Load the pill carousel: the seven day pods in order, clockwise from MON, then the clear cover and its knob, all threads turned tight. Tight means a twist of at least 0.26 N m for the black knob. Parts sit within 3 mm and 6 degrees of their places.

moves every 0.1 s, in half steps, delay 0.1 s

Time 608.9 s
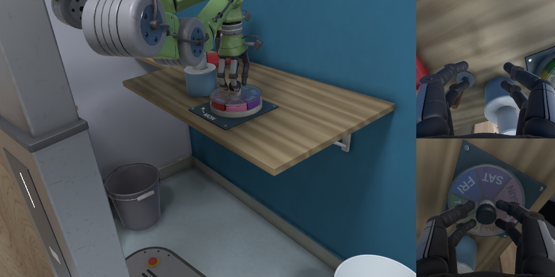C529 R511597501500600500462500407033t518476646i518525646m482525646r482475647e479545432 L508592560500600500519500402057t519537646i518463647m482463647r482536647e445533515

R498500499502388501500t500507500i500492500m500492500r500509500e502500501
R498500499500390500500t500501500i500498500m500498500r500502500e502502501
R498498499500390500500t500505499i500491498m500492498r500509498
R498498499500388500500t500503500i500497500m500497500r500504500
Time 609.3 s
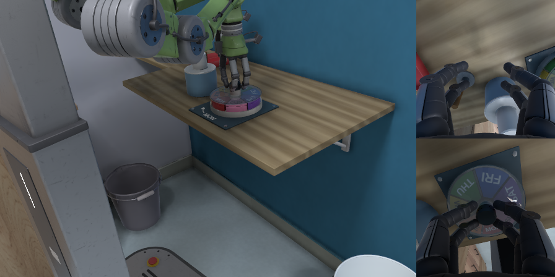C529 R511597501500600500544499410025t518479646i518520646m482520646r482480647e479544432 L508592560500600500519500402057t519537646i518463647m482463647r482536647e445533515

R500500497500388500500i500496500m500496500r500505500
R498498499500394500500t500503501i500497501m500503501r500503501
R498498499502416501500t500499500i500499500m500500501r500501500
R498498499502446501500t500504498i500493497m500492497r500508496
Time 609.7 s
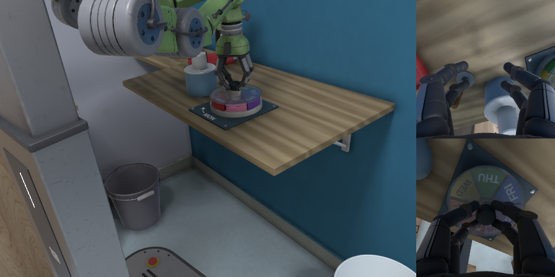C529 R511597501500600500595500470016t518483646i518516646m482518646r482484647e478540431 L508592560500600500519500402057t519537646i518463647m482463647r482536647e445533515

R500500497500494500500t500509496i500486494m500484494r500515493
R498500499500542500500t500512495i500483492m500481492r500519491
R498498499500578500500
R498498499500600500500t500503499i500492497m500490497r500512496
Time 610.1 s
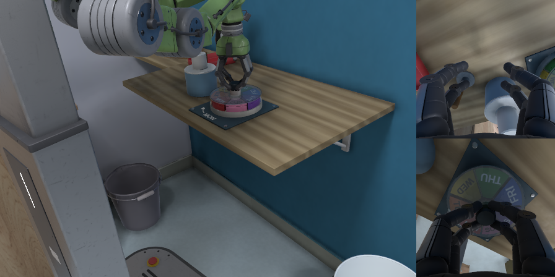C529 R511597501500600500593500463008t519488644i518512644m482514645r482486645e478540431 L508592560500600500519500402057t519537646i518463647m482463647r482536647e445533515

R498496499501610498500t500504499i500490497m500489496r500514495
R498496499500612497500t500506498i500488496m500487495r500516494
R497498500498610499500t500508497i500486494m500485493r500518492
R497498500500610500500
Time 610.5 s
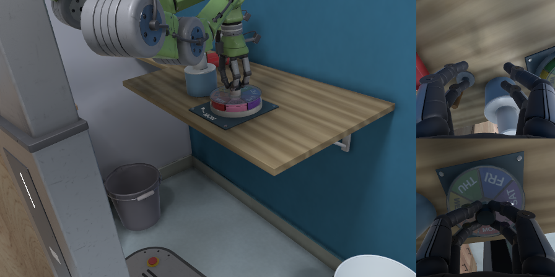C529 R511597501501600500535500406008t519488645i518512645m482514645r482487646e478545431 L508592560500600500519500402057t519537646i518463647m482463647r482536647e445533515

R498498499500610500500i500486493m500484493
R497498500500610500500
R497498500500612500500
R497498500500612500500t499506497
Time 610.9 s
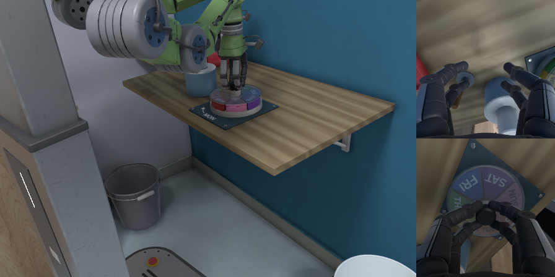C529 R511597501500600500454500411007t519488644i518512645m482513645r482487645e479549432 L508592560500600500519500402057t519537646i518463647m482463647r482536647e445533515

R497498500500610500500t499509497i500483493m500483493r500519492
R499496502500610500500i500484493
R499496502500610500500
R499498502500610500500
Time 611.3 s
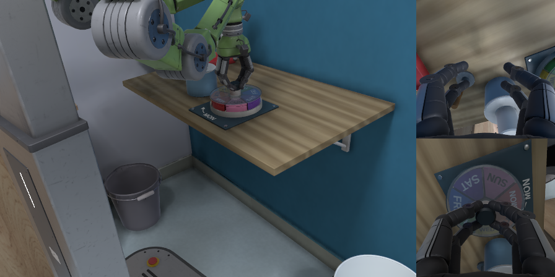C529 R511597501500600500403500476007t519489645i518512645m482513645r482487646e479553433 L508592560500600500519500402057t519537646i518463647m482463647r482536647e445533515

R499498502500610500500t499507497i500486494m500486494r500516493
R499498502500610500500t499505497i500488495m500488495r500514494e503508505
R499498502500612500500t499504498i500489496m500489496r500513495
R499498502500612500500i501490496m501490496r501512495e503504505
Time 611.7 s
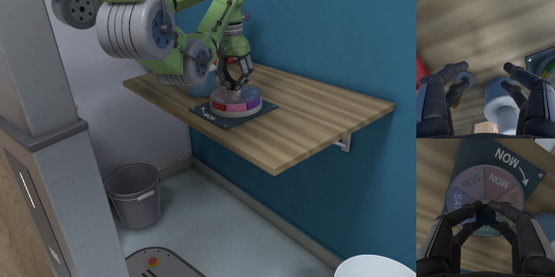C529 R511597501500600500417500556008t519488645i518512645m482513645r482487646e480557434 L508592560500600500519500402057t519537646i518463647m482463647r482536647e445533515

R500498500500610500500t499506498i501488496m501488496r501514495e503500503
R500498500500610500500t499507497i501487495m501488495r501515494e503498503
R500498500500610500500t499508497m501487495r501516494e503500503
R498498499500610500500t499507497i501488495m501488495r501515494e502500501
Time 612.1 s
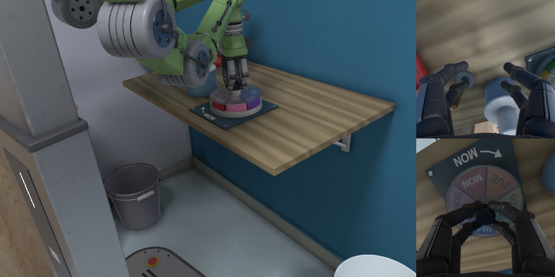C529 R511597501500600500487500599008t519487645i518511645m482513645r482487646e480557434 L508592560500600500519500402057t519537646i518463647m482463647r482536647e445533515

R498498499500610500500i501489495m501489496e502500501
R498498499500612500500t499506498i501490496m501490497r501514495e502500501
R498498499500610500500t499505498i501491496m501491497r501513495
R498498499501606498500t499504498i501493497m501493497r501510496
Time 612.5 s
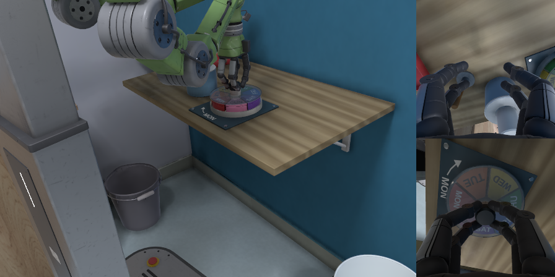C529 R511597501500600500565500576008t519487645i518512645m482513646r482487646e480557434 L508592560500600500519500402057t519537646i518463647m482463647r482536647e445533515

R498498499501586498500t500501499i500497499m500497499r500503499
R498498499500558500500t500499500i500501500m500500499r500499500
R498498499500530500500m500500499r500499500
R498498499500510500500t500499500i500502500m500501500r500498500
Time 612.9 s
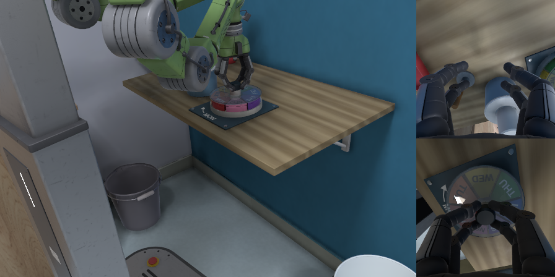C529 R511597501500600500596500530011t519486646i518513646m482515646r482485647e480560435 L508592560500600500519500402057t519537646i518463647m482463647r482536647e445533515

Rt500498500i500502500m500501500r500498500
Rt500494500i500507500m500505500r500494500
Rt500490500i500512500m500509500r500490499
Rt500492500
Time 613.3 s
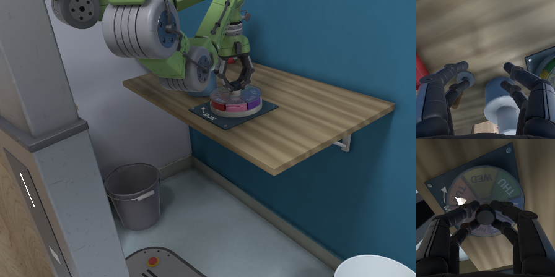C529 R511597501500600500596500528019t519482646i518517646m482518646r482481647e480560435 L508592560500600500519500402057t519537646i518463647m482463647r482536647e445533515

Rt500496501i500506501r500495500
R500500497
Rt500500501r500500501
Rr500501500
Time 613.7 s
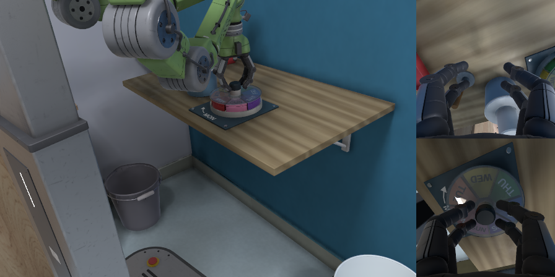C529 R511597501500600500596500528034t519476647i518525647m482525646r482474646e480561435 L508592560500600500519500402057t519537646i518463647m482463647r482536647e445533515

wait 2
R498498499500476500500t500495500i500504500m500504500r500496500
R498498499500446500500
R498500499500420500500
R498500499500404500500
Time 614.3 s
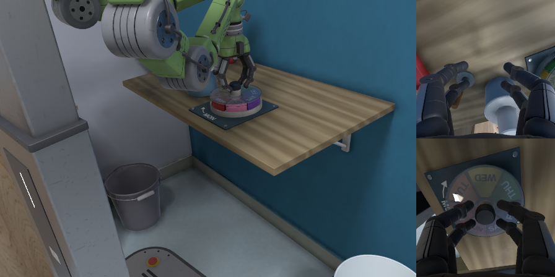C529 R511597501500600500589500546039t519472647i518528647m482527646r482473647e480560435 L508592560500600500519500402057t519537646i518463647m482463647r482536647e445533515

R497500497500396500500
R498498499500394500500
R498498499500394500500
R500498500500392500500
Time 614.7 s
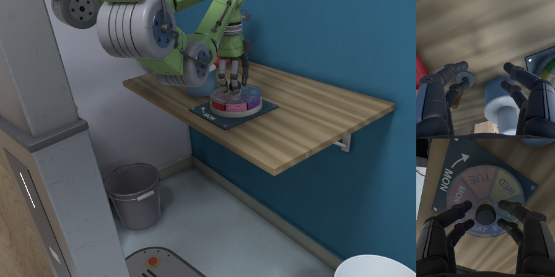C529 R511597501500600500532500595042t519471647i518529647m482529646r482471647e480557434 L508592560500600500519500402057t519537646i518463647m482463647r482536647e445533515

R504500501500392500500
R509498505500392500500
R506498508500394500500
R502498513500394500500t500503500i500497500m500498500r500503500
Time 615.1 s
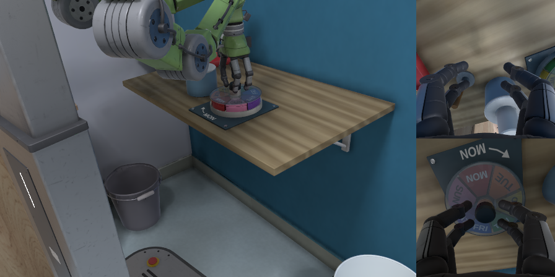C529 R512597502500600500452500588042t519471647i518529647m482529646r482471647e480553434 L508592560500600500519500402057t519537646i518463647m482463647r482536647e445533515

R497498516500394500500t500509500i500491500m500492500r500508500
R493498515502396501500t500513500i500488500m500489500r500512500
R491500508502418501500t500505500i500495500m500495500r500504500
R492500501501448498500t500504498i500493497m500495498r500506498
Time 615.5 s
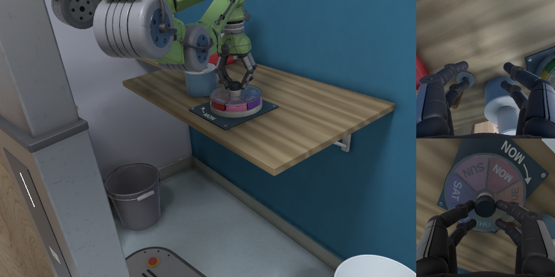C529 R512597505499600500403499526031t519477647i518523647m482523646r482477647e481549436 L508592560500600500519500402057t519537646i518463647m482463647r482536647e445533515

R497498500501494498500t499510495i500484493m500489495r500512495
R504498498500538500500t499511495m500488495
R511498496500570500500t500509497i500488496m500494498r500506498
R512496495500590500500t500506498i500492498m500503502r500497501
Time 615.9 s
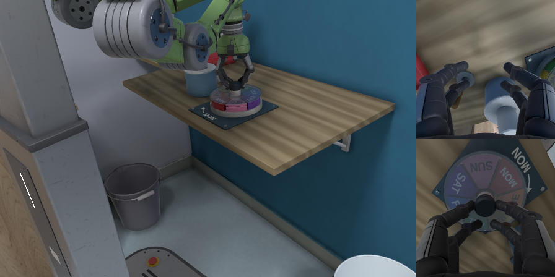C529 R511597505500600500402500518029t518477646i518522646m482513643r482488643e480549436 L508592560500600500519500402057t519537646i518463647m482463647r482536647e445533515

R512496492500598500500t501508498i500489497m500503502r500498501
R511498491500600500500t500510497i500486496m500499500r500501500
R507498485500600500500t500506498i500491497m500501500r500498500
R504498483500600500500t501507498i500490497m500501500r500499500
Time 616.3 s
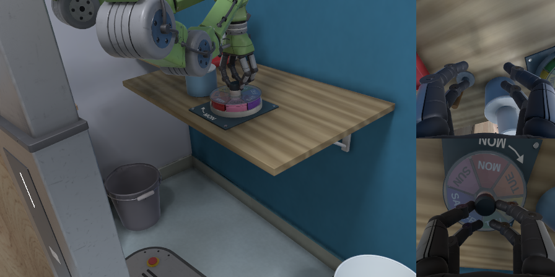C529 R514597504500600500437499578029t518477646i518523646m482513644r482488643e481553436 L508592560500600500519500402057t519537646i518463647m482463647r482536647e445533515

R502500483498598499500t501506498i500491498m500503501r500497501
R500500484498594499500t501507498i500489497m500501500r500499500
R498500487500576500500t500506498i499491497m500501500
R499498492500554500500t500507498i499489497m500499500
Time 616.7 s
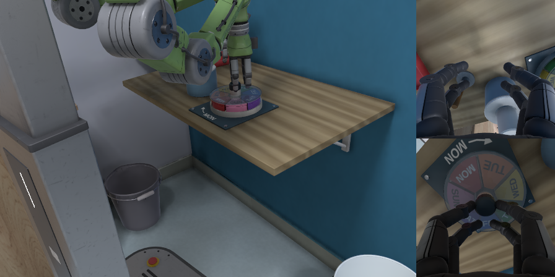C529 R515597501500600500506500600030t518477646i518523646m482515644r482486644e481557435 L508592560500600500519500402057t519537646i518463647m482463647r482536647e445533515

R500498494500528500500t500506498i499490497m500501500
Rt500507498i499490497m500499500
Rt501509497i499487496m500497499r500503499
R498498499500500500500t501511496i499485495m500495498r500505498
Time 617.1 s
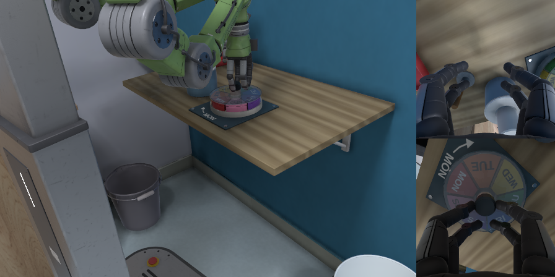C529 R515597500500600500531500595029t518477646i518522646m482514644r482486643e481558434 L508592560500600500519500402057t519537646i518463647m482463647r482536647e445533515

Rt501515495i499479492m500489496r500511496
R498498499500502500500t500525489i499465483m500478488r500522488
R498498499500506500500t500533482i499455472m500470480r500529480
R497498497500514500500i499455472m500474482r500526483e502496501
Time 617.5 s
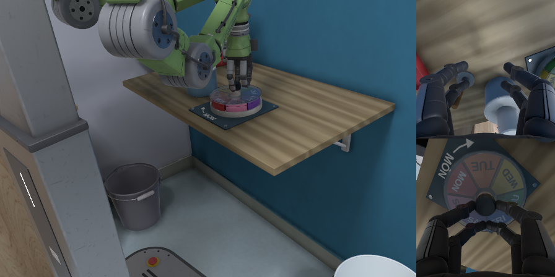C529 R515597500500600500531500595027t518478646i518522646m482506640r482495640e481558434 L508592560500600500519500402057t519537646i518463647m482463647r482536647e445533515

R498498496500520500500t501536481i499452470m500472481r500528482
R497498495500526500500i499452471m500472482
R497498495500532500500i499452470
R495498496500534500500
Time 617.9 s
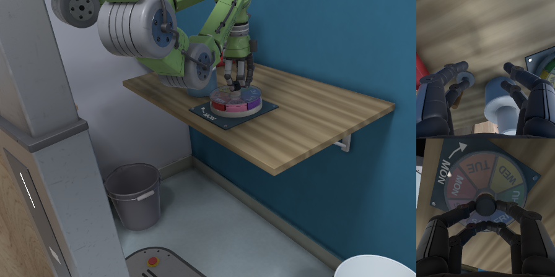C529 R515597499500600500546500589026t518479646i518522646m482506640r482496640e481558434 L508592560500600500519500402057t519537646i518463647m482463647r482536647e445533515

R495498496500532500500
R497498497500528500500
R497498497500522500500
R498498499500514500500
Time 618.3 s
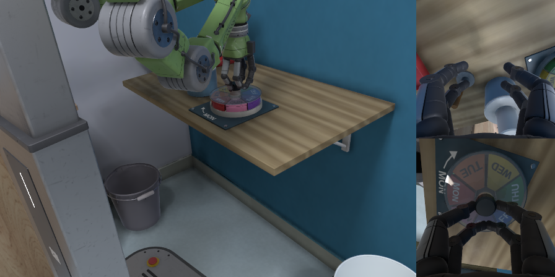C529 R514597498500600500564500577026t518479646i518522646m482505641r482496640e480560433 L508592560500600500519500402057t519537646i518463647m482463647r482536647e445533515

R498498499i499452470
Ri499452470
Rt501535482i499452471
Rt501527488i499462481m500478487r500521487
R500498500500500500500t500510497i500486496m500492496r500508496
R500498500500498500500t500499500i500500501m500500501r500500501
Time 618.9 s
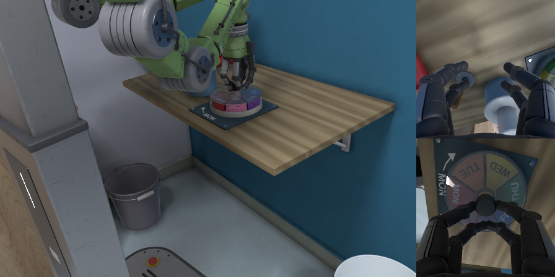C529 R514597498500600500566500575027t518479646i518522646m482506641r482496640e480560433 L508592560500600500519500402057t519537646i518463647m482463647r482536647e445533515

R500498500500498500500t500499500i500501500m500501500r500499500
R498500499500496500500t501499500i500502500m500501500r500499500
R498500499500496500500t500499499i500502499m500501499r500498499
R498498499500496500500t500495500i500505500m500508501r500492501
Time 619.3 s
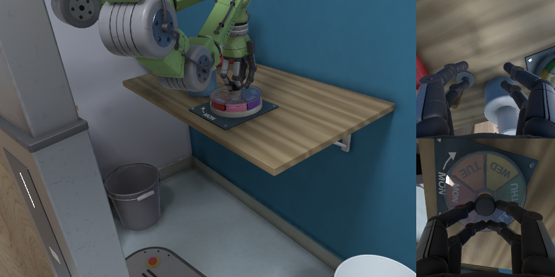C529 R514597498500600500563500577032t518476646i518524647m482508642r482494641e481560433 L508592560500600500519500402057t519537646i518463647m482463647r482536647e445533515

Rt500487500i500511500m500520503r500479504
R498498499500498500500t501487500i500512500m500524504r500475505
R498490499t501492500i500508500m500520503r500479504
R498478499t501499500m500512502r500487502
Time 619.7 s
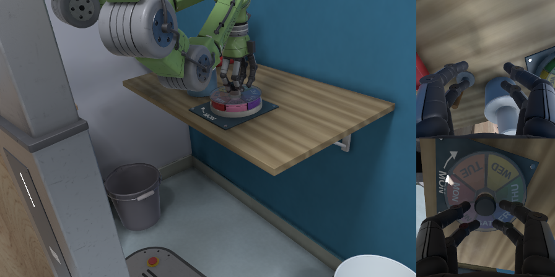C529 R514597498500600500562500579051t518465646i518533646m482523644r482477644e481559433 L508592560500600500519500402057t519537646i518463647m482463647r482536647e445533515

R498460499m500506501
R498444499
R498438499
R498440499r500499500
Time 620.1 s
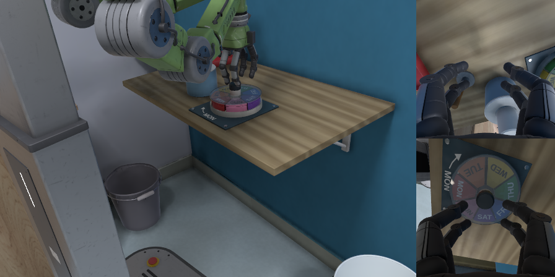C529 R514589498500600500562500579056t519464646i518536646m482535646r482465646e481554434 L508592560500600500519500402057t519537646i518463647m482463647r482536647e445533515

R498454499
R498470499
R498486499
Re498480493
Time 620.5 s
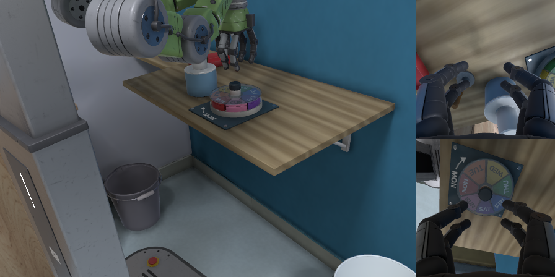C529 R514579498500600500562500579056t519464646i518536646m482535646r482464646e481544434 L508592560500600500519500402057t519537646i518463647m482463647r482536647e445533515

Re498484493
hold
hold
hold
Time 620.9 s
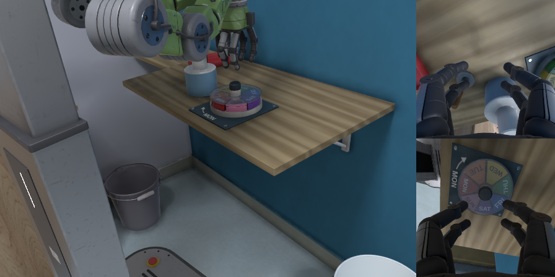C529 R514578498500600500562500579056t519464646i518536646m482535646r482464646e481544434 L508592560500600500519500402057t519537646i518463647m482463647r482536647e445533515

hold
hold
hold
hold
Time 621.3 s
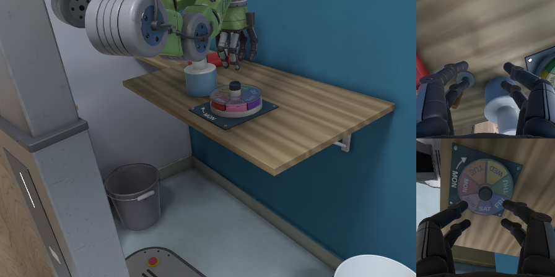C529 R514578498500600500562500579056t519464646i518536646m482535646r482464646e481544434 L508592560500600500519500402057t519537646i518463647m482463647r482536647e445533515

done
